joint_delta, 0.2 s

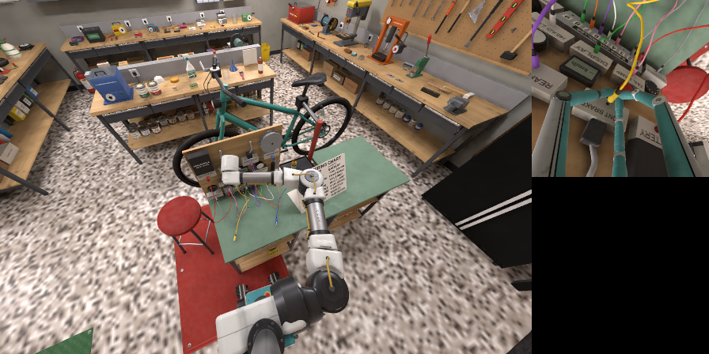R joints 90 24 -94 95 64 -74 -23, 709 -2 291, 48 8 -87, -15 99 1, 5, tips 0 -20 199, 3 1 201, -5 1 200. Torso joints 481. Base. Camera 13 -27 1161, 57 -17 -80, -30 -95 -1

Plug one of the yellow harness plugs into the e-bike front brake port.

R500501500501499500501513t500513497i480488490m521490490 B500500500
